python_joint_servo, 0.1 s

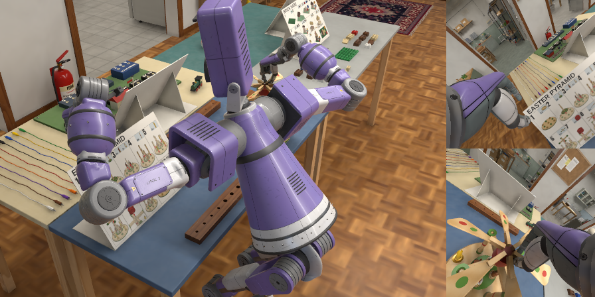R joints 149 114 -96 115 88 -74 -6, 363 -500 246, 4 -6 -100, 99 10 3, 3, tips 15 34 124, 16 58 126, 7 45 63, -10 43 56. L joints 37 91 39 123 94 -97 35, 383 358 389, 0 0 -100, -100 -4 0, 24, tips 15 -19 124, 15 -75 126, 6 -43 74, -10 -40 66. Torso joints 375. Base. Camera -684 946 1167, 54 -61 -58, -74 -67 0
right.servo_j([2.607, 1.997, -1.676, 2.008, 1.541, -1.299, -0.105])
right.gripper.move(0.003)
right.move_thumb(0.015, 0.034, 0.124)
right.move_index(0.016, 0.058, 0.126)
right.move_middle(0.007, 0.045, 0.063)
right.move_ring(-0.010, 0.043, 0.056)
left.servo_j([0.639, 1.589, 0.680, 2.145, 1.642, -1.695, 0.617])
left.gripper.move(0.024)
left.move_thumb(0.015, -0.019, 0.124)
left.move_index(0.015, -0.075, 0.126)
left.move_middle(0.006, -0.043, 0.074)
left.move_ring(-0.010, -0.040, 0.066)
torso.move(0.375)
base.move(0.000, 0.000, 0.000)

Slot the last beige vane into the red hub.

right.servo_j([2.607, 1.995, -1.670, 2.006, 1.543, -1.304, -0.105])
right.gripper.move(0.010)
right.move_thumb(0.015, 0.028, 0.124)
right.move_index(0.015, 0.065, 0.126)
right.move_middle(0.007, 0.045, 0.065)
right.move_ring(-0.010, 0.042, 0.058)
left.move_index(0.014, -0.075, 0.125)
